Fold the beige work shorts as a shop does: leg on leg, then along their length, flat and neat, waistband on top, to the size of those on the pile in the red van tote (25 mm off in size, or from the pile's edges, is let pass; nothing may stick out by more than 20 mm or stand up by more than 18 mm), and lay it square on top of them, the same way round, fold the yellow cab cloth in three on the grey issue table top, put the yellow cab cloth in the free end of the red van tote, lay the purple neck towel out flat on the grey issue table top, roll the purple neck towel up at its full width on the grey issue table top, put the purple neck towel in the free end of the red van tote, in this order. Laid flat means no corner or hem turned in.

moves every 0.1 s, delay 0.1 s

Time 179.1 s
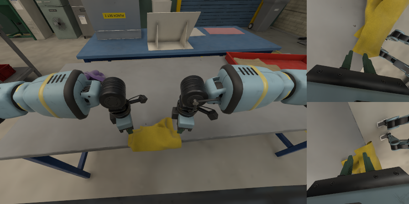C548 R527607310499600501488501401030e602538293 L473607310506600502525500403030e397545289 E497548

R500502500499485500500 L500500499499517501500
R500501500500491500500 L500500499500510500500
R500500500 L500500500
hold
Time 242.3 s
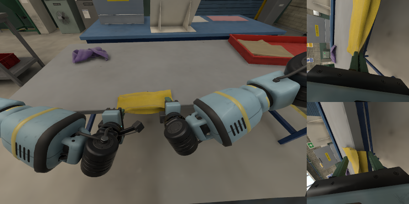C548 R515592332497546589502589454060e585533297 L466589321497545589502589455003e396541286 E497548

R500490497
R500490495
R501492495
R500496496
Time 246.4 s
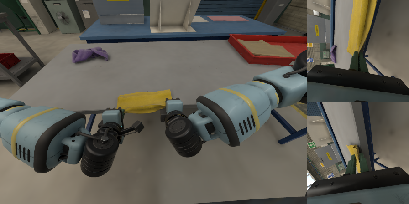C548 R515588330497546589502589454012e585530297 L466589321497545589502589455003e396541286 E497548

R500500500500500500497
hold
hold
hold
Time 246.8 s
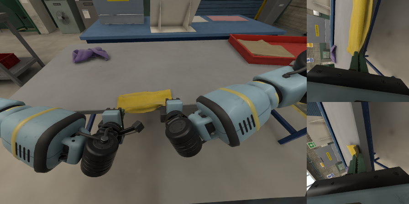C548 R515588330497546589502589454004e585530297 L466589321497545589502589455003e396541286 E497548

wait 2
R500501500
hold
R500501499
R500501499
hold
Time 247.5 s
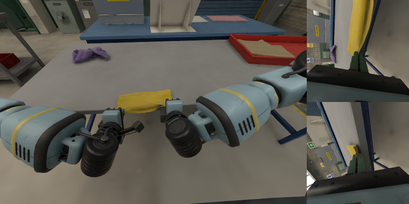C548 R515588329497546589502589454004e585531297 L466589321497545589502589455003e396541286 E497548

R500501500
R500501499
R500502499
hold
hold
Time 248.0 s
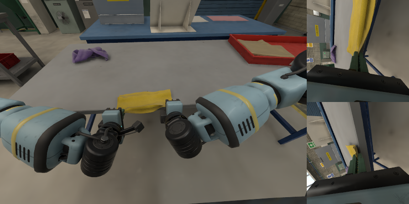C548 R515589329497546589502589454004e585531297 L466589321497545589502589455003e396541286 E497548

R500501500
hold
R500501499
hold
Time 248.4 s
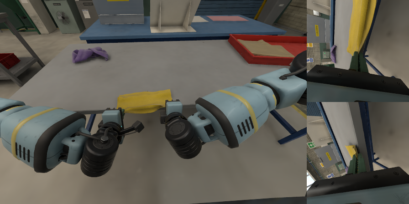C548 R515589329497546589502589454004e585531297 L466589321497545589502589455003e396541286 E497548

R500501499
hold
R500501500
R500501500
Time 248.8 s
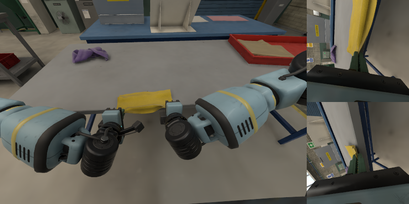C548 R515589329497546589502589454004e585532297 L466589321497545589502589455003e396541286 E497548

hold
R501501499
hold
R500501500
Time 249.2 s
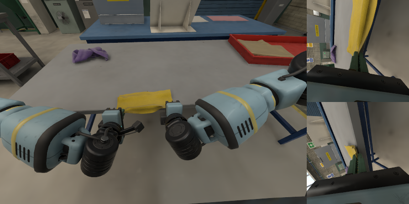C548 R515590328497546589502589454004e585532297 L466589321497545589502589455003e396541286 E497548

R500501500
R500501499
R500501499
hold
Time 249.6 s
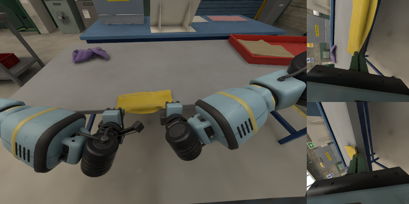C548 R515590328497546589502589454004e585532297 L466589321497545589502589455003e396541286 E497548

hold
R500495501498500500497 L500495502498500500504
R500490502496500500500 L500488504497500500500
R500485503495500500500 L500483505495500499500
R500484504493500499504e507481496 L500482506494500499500
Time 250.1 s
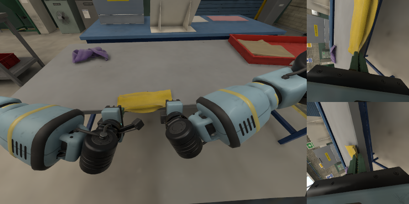C548 R515588329497548588502588452004e586531296 L466587322497547588501588453003e396539285 E497548

R500483506492500499500 L499481508493500500500e495480496
R500482507490500499500 L499480509491500500500
R499481508489500500500 L499479512489500500500
R499482509488500499500 L499481513488500500500
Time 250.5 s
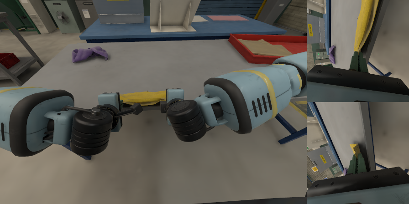C548 R515580331497558581502581442003e589522294 L466578325497557582502582443003e393531283 E497548

R500481511487500499500 L499480514487500499500
R499480512487500499500 L500479514487500499500
R499479513488500500500 L500478515488500499500
R499479514488500500500 L499478516488500499500
